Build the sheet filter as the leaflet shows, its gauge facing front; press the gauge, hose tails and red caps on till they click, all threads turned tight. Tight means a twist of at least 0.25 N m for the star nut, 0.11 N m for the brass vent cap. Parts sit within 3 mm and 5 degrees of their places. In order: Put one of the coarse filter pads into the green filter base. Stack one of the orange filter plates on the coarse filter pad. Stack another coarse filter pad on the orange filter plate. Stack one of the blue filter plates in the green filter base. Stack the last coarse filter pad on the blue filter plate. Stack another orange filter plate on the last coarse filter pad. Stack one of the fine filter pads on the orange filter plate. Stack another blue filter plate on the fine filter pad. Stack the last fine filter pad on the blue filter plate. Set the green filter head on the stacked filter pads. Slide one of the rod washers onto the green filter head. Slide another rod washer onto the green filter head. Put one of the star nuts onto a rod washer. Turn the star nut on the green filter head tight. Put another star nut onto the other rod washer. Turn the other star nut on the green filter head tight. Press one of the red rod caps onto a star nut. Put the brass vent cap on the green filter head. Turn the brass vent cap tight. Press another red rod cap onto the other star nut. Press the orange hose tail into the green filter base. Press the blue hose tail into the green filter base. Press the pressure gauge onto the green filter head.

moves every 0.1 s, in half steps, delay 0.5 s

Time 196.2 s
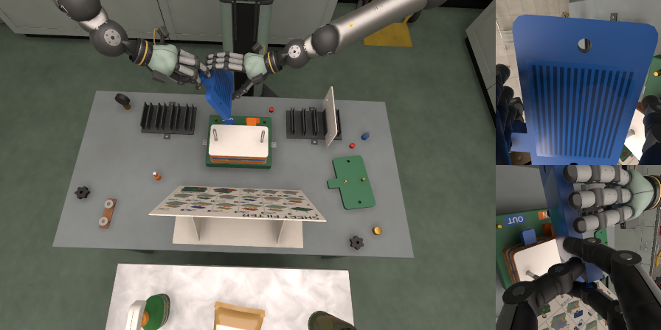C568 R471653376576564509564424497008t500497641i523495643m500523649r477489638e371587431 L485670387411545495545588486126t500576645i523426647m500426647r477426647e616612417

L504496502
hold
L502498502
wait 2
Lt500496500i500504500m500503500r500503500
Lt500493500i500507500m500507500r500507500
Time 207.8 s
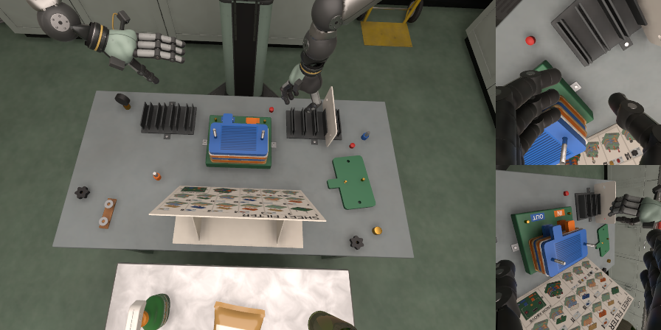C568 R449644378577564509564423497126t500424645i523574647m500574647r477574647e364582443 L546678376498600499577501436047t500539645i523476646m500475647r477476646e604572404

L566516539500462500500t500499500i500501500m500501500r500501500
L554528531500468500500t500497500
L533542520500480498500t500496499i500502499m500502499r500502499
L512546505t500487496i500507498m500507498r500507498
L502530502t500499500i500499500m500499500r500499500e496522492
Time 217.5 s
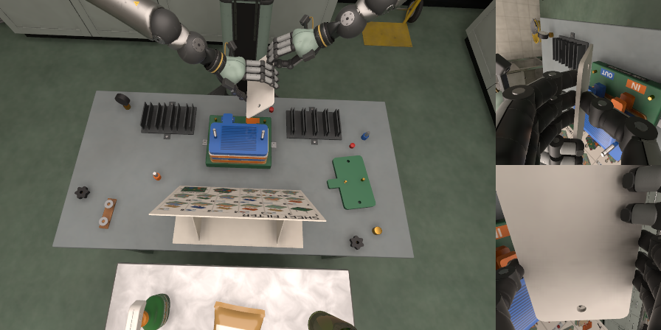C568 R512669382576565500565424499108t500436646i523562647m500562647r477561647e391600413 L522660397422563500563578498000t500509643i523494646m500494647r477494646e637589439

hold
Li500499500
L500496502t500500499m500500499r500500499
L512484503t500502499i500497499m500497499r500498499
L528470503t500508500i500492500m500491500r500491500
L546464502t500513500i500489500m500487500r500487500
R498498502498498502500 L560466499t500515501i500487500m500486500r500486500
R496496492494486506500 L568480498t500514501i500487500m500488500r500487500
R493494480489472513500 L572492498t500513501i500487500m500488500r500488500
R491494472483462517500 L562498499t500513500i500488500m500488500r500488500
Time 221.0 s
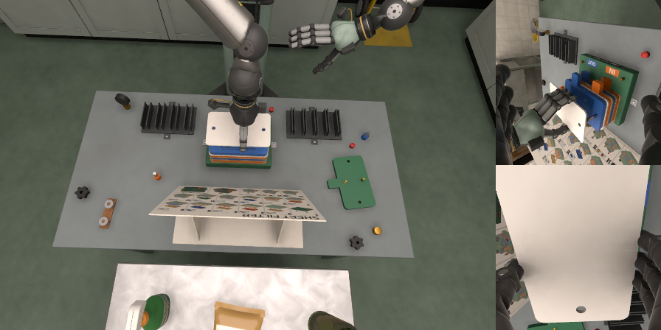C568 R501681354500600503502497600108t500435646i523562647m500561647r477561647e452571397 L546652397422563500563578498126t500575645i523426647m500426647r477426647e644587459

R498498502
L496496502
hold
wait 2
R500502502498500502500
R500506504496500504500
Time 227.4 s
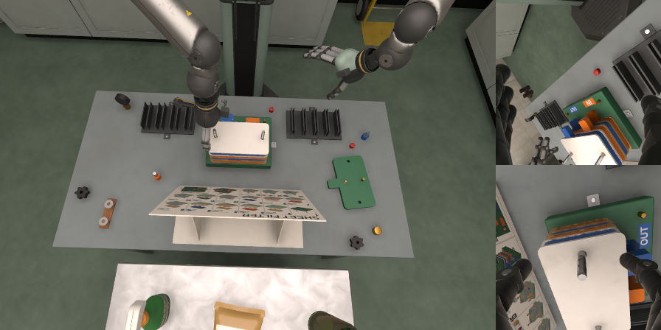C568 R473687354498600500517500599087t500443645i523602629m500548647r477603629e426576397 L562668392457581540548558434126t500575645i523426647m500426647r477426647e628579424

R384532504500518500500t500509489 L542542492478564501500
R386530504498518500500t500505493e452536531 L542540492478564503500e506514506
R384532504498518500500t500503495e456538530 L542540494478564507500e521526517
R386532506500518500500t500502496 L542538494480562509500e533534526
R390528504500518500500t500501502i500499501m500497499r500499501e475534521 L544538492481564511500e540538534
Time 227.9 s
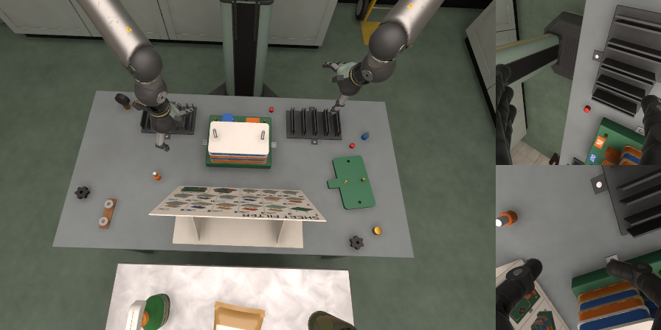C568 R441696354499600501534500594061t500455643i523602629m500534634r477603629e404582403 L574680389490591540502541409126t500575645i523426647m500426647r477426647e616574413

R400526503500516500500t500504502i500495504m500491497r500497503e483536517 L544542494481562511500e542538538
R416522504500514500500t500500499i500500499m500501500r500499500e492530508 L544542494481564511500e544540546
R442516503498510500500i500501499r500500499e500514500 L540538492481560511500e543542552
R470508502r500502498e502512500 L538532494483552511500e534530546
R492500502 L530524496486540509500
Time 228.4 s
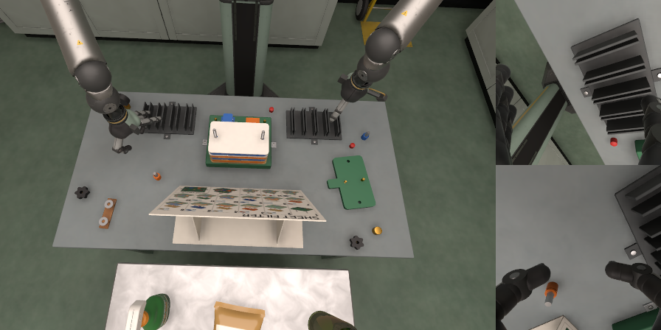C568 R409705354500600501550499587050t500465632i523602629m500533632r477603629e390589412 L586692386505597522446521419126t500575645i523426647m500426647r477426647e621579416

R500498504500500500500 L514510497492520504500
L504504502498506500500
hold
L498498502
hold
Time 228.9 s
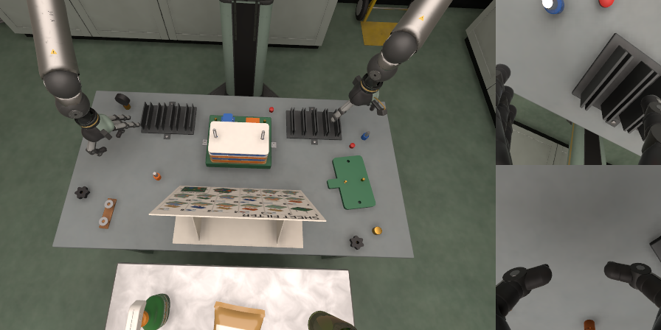C568 R390711353500600501559499581049t500466631i523602629m500532632r477601630e387595415 L598703383503600503409504459126t500575645i523426647m500426647r477426647e632588430

hold
R504496502
R504496502 L502498504
hold
L500498502
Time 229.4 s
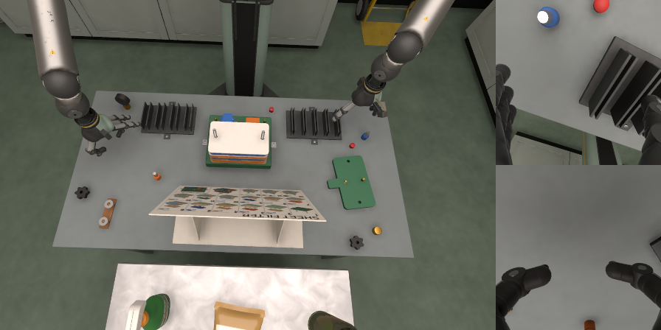C568 R390711353500600501559499581050t500465630i523602629m500533632r477603629e387596415 L600705382502600500405501467126t500575645i523426647m500426647r477426647e633589432

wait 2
B503500500
B509500500
B518500501
B526500501
B534500501
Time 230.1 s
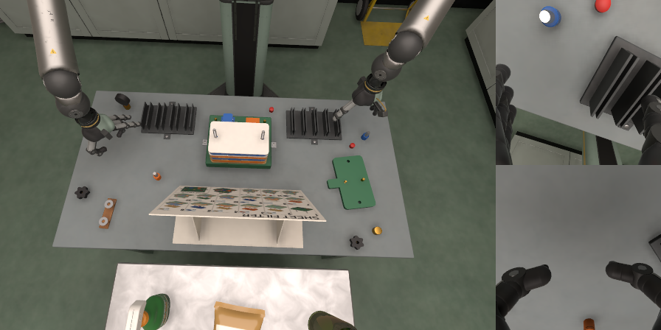C568 R390711353500600501559499581050t500465630i523602629m500533632r477603629e387595415 L600705383501600500406501467126t500575645i523426647m500426647r477426647e634589432

B541500502
B546499502
B549499502
B551500502
B550500502
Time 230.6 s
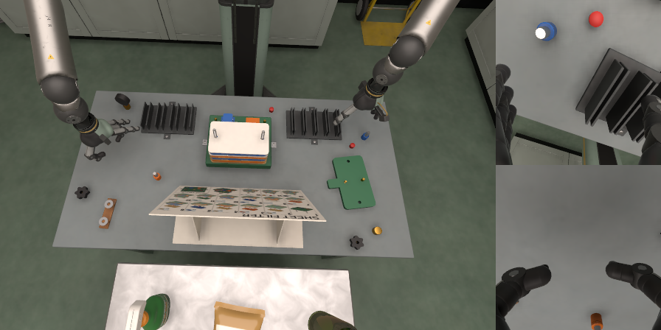C568 R390710347500600500559499581050t500465630i523602629m500533632r477603629e387596408 L600704376501600500406501467126t500575645i523426647m500426647r477426647e633589425

B548500502
B546500502
B542500501
B536500501
B529500501
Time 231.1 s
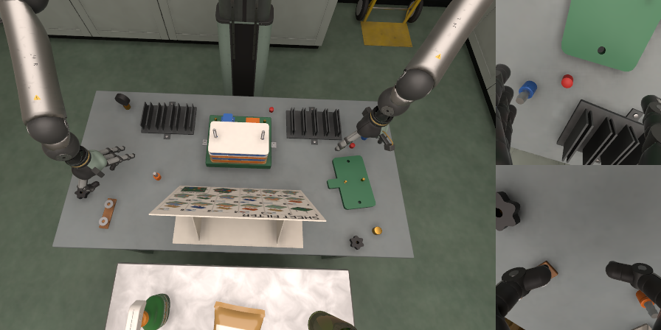C568 R390711320500600501558499581050t500465630i523602629m500533632r477603629e386596382 L600704351502600500406501466126t500575645i523426647m500426647r477426647e633589401

B520500501
B510500501
hold
hold
hold
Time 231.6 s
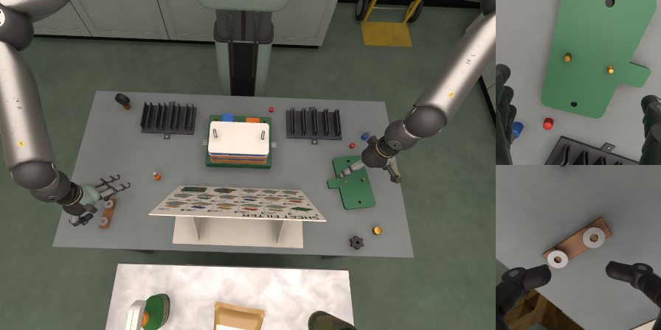C568 R390711296500600501558499582050t500465630i523602629m500533632r477603629e386595358 L600705328501600500406501466126t500575645i523426647m500426647r477426647e633589378

hold
hold
hold
hold
hold
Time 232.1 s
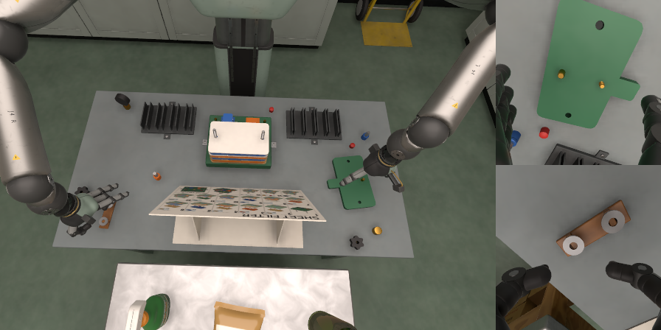C568 R391710291500600501558499582050t500465630i523602629m500533632r477603629e385595352 L600704324501600500406501466126t500575645i523426647m500426647r477426647e633589374

L498516502
L498538500
L498548498
L498548496e488536486
L498542498e490534490
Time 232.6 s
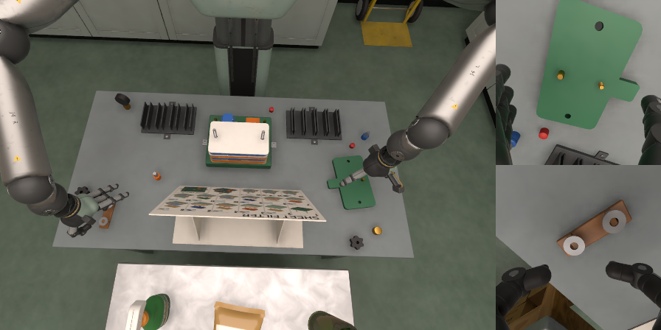C568 R391711290500600501558499582050t500465630i523602629m500533632r477603629e386595352 L600705323501600500406501466126t500575645i523426647m500426647r477426647e633589373

L498536504e488522486
L498528502
L498522502
R500500502 L500512502
hold
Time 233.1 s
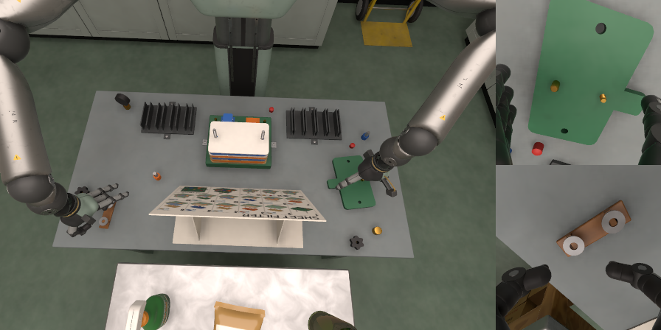C568 R391711290500600501558499582050t500465630i523602629m500533632r477603629e386595352 L599714322502600500406502466126t500575645i523426647m500426647r477426647e630594370

hold
L500498502
Lt500498500i500501500m500502500r500502500
Lt500495500i500505500m500505500r500505500
Lt500491500i500508500m500508500r500508500
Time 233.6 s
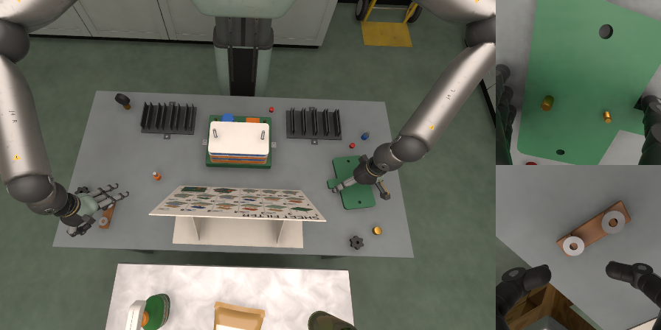C568 R391711290500600501558499582050t500465630i523602629m500533632r477603629e386595352 L599722322502600500406502466126t500575645i523426647m500426647r477426647e628598368

Lt500489500i500510499m500510499r500510499
Lt500489500i500510499m500510499r500511499
Lt500491500i500511499m500510499r500498500
Lt500499501i500499500m500501500r500502501
Lt500492503i500502501m500503501r500509502
Lt500480504i500507502m500510502r500515502
Lt500470503i500514502m500515502r500518502
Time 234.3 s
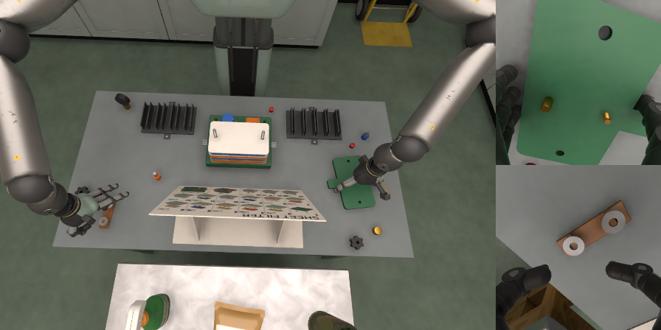C568 R391711290500600501558499582050t500465630i523602629m500533632r477603629e386595352 L599722322502600500406501466116t500568645i523435647m500435647r477433647e628598368

Lr500517503
Lt500469501i500512500m500518501r500521502
hold
hold
hold
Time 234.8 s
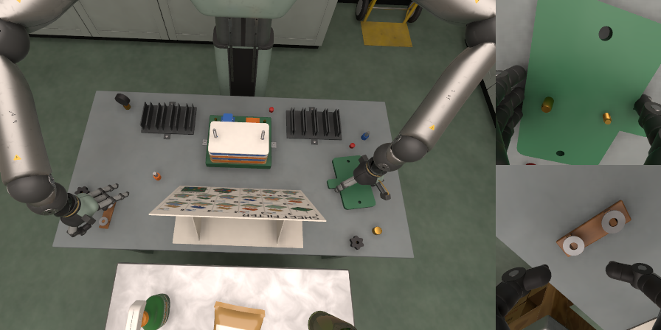C568 R391711290500600501558499582050t500465630i523602629m500533632r477603629e386595352 L599722322501600500406501466109t500566645i523442647m500439647r477435646e628598368

R498516502t500502499m500498499 L500480504
R496534500t500505499m500495499 L496458506500502498500
R496540502 L474438515498512500500
R496538502 L451424534500526500500
R496534504m500497500 L434420550500536500500
R496528504t500504499m500498499 L424424557500542500500
R500516502t500505499i500497503m500495498r500497503 L418428561502544500500
Rt500501500i500501500m500499500r500500501 L418428559502544500500e487472476
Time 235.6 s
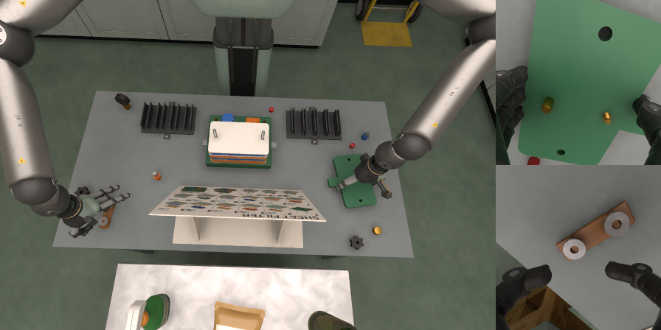C568 R391715290500600501558499582047t500467630i523602629m500531631r477603629e388598351 L599718323502600500406502466107t500565645i523445647m500440647r477436646e629597369

L416428557502546500500
Ri500501499 L414430555500546500500
R498498504r500501499 L406436549500546500500
L397442542502546500500
L391450530502546500500e405458407
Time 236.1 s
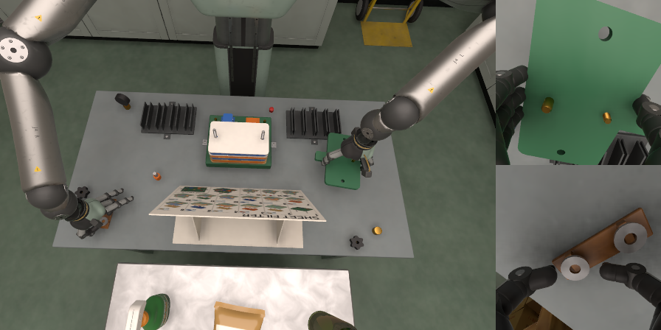C568 R390723290500600501558499582037t500472629i523602629m500526630r477603629e391604350 L581699335502600499400502499107t500565645i523445647m500440647r477436646e632590372

L387458520502546500500e381444406
Ri500502498 L382464514502546500500e373454416
L382468510502546500500e374470432
L382470508502546502500e374466450
L382470506502544502500e367450467
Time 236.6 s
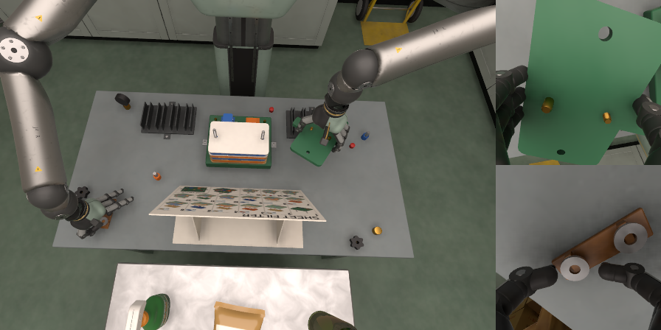C568 R390723290500600501558499582037t500472629i523601630m500526630r477601630e391604350 L556682348501600498409502542107t500565645i523445647m500440647r477436646e621583358

L386470506500544500500e373456478
L388474506500546500500e385478486
L402494507500546502500e406500491
L422514505500542502500e424512495
L458528501500528502500e450520498
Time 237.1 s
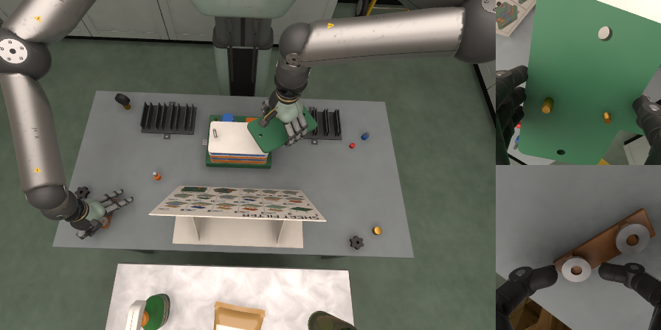C568 R390723290500600501558499582037t500472629i523601631m500526631r477601630e391604350 L524674351501600498436502577107t500565645i523445647m500440647r477436646e587571337

L488532502500514502500
L506520502500506500500
hold
hold
hold
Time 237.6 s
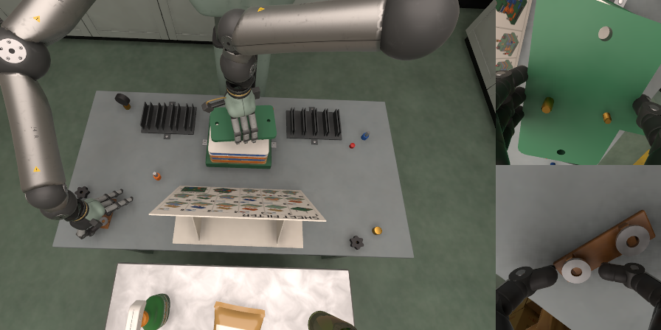C568 R390724290501600501558499582037t500472629i523601631m500526631r477601630e391604350 L495672352500600498473502596107t500565645i523445647m500440647r477436646e557567332

hold
hold
L504496502
L504496502
hold
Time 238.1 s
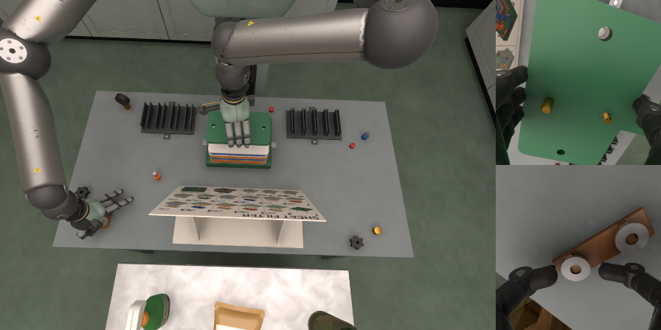C568 R390723290500600501558499582037t500472629i523601631m500526631r477601630e391604350 L494677352500600498480502598107t500565645i523445647m500440647r477436646e554570332

hold
L502500502502500498500
L502504502502500496500
L502506502
L502506502
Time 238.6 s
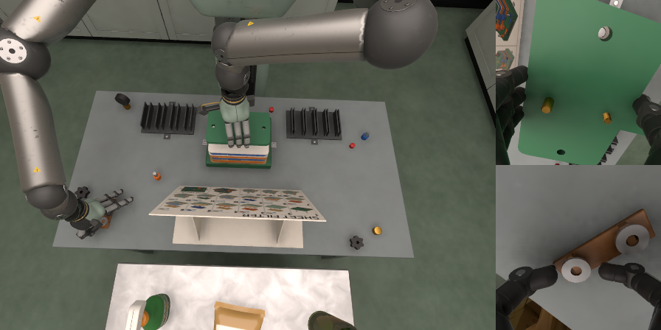C568 R390723290500600501558499582037t500472629i523601631m500526631r477601630e391604350 L494677352500600498480502598107t500565645i523445647m500440647r477436646e554570332

L502508502
L502508504
hold
L502498502
hold
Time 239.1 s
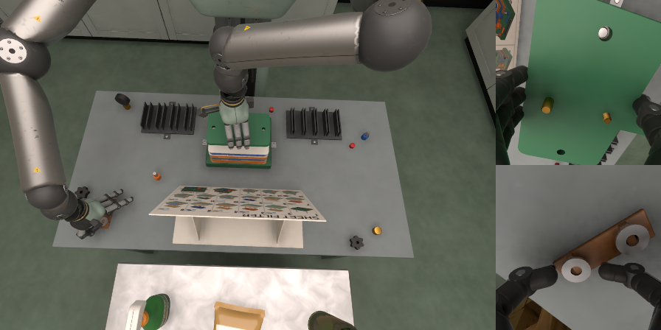C568 R390723290500600501558499582037t500472629i523601631m500526631r477601630e391604350 L494679351502600499480501598107t500565645i523445647m500440647r477436646e553571332

hold
L502498502
L502504502
L502520502
L502534502
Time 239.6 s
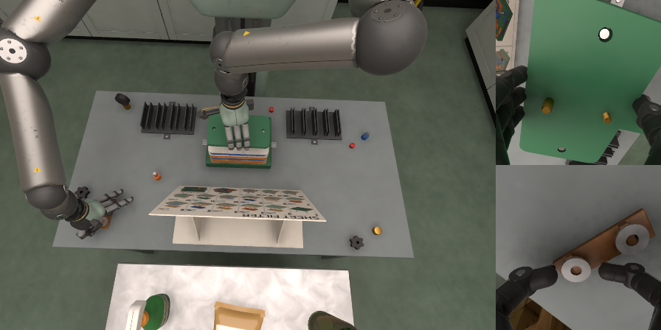C568 R390723290500600501558499582037t500472629i523601631m500526631r477601630e391604350 L494682352501600499480501598107t500565645i523445647m500441647r477436646e553573331

L502530502
L502518502t500470502i500512501m500517502r500519502
L502512502
L502512502
L502508502
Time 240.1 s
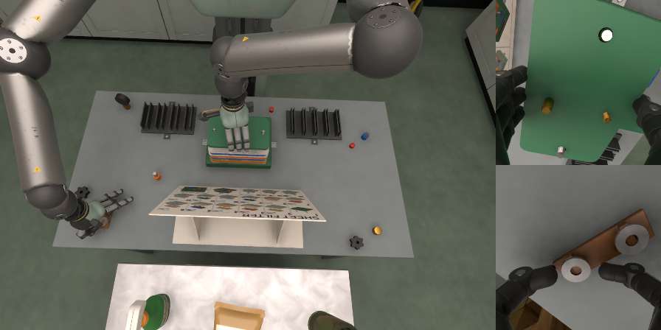C568 R390723290500600501558499582037t500472629i523601631m500526631r477601630e391604350 L494685351501600499480501598107t500565645i523445647m500441647r477436646e552575331

hold
hold
L502498502
L502490502
L502484502
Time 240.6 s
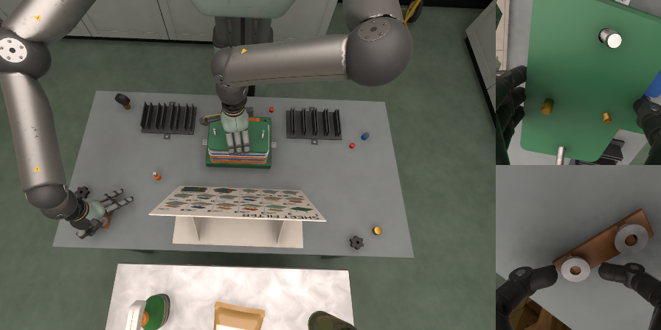C568 R390723290500600501558499582037t500472629i523601631m500526631r477601630e391604350 L494690351501600499480501598107t500565645i523445647m500441647r477436646e551579331

L502478502500498500500
L502482502
hold
hold
hold
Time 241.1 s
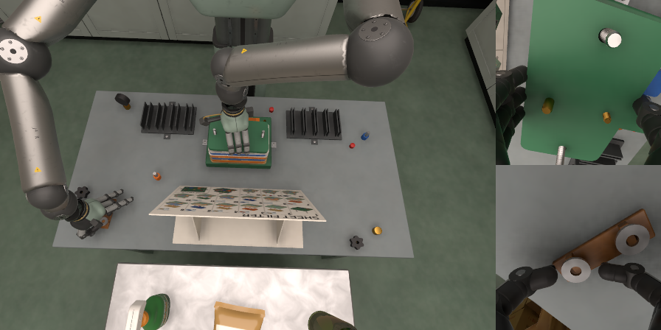C568 R390724290500600501558499582037t500472629i523601631m500526631r477601630e391605350 L494690351501600500480501598107t500565645i523445647m500441647r477436646e551579331

L500486500500500492500
L498480500502500486500
L500472502
L502468502500498496500
L504474500
L502490500
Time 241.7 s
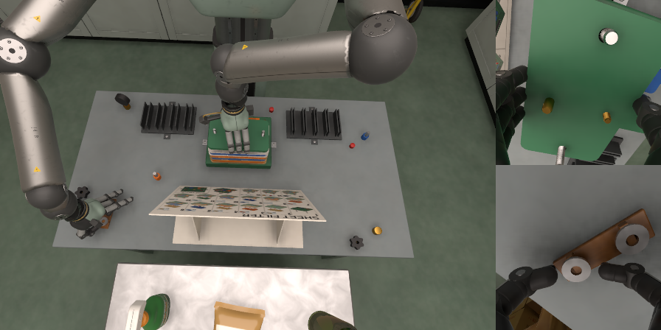C568 R390723290500600501558499582037t500472629i523601631m500526631r477601630e391604350 L494688351501600500480501598107t500565645i523445647m500441647r477436646e552578331

L504520490t500469497i500511499m500510498r500512499
L504542498t500484497i500506499m500506499r500508499
L502538502t500516498i500489499m500489499r500492499
L502520506m500486499
L502496506m500488499
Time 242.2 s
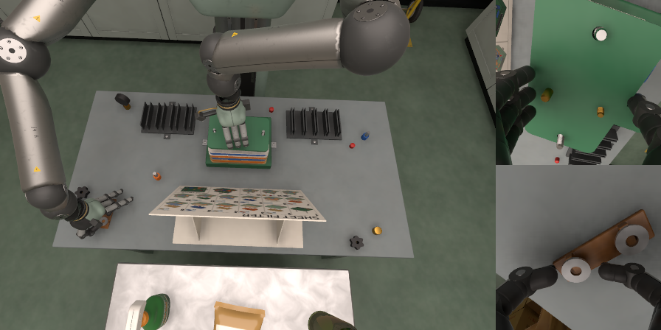C568 R390723290500600501558499582037t500472629i523601631m500526631r477601630e391604350 L493682353508600501481501598088t500559647i523453648m500452648r477451648e547574332

L504496504t500514498i500491499
Lt500507499i500497500
Lt500502500i500499500
Li500501500
Rt500501500i500502498m500499500 Lt500499500i500501500
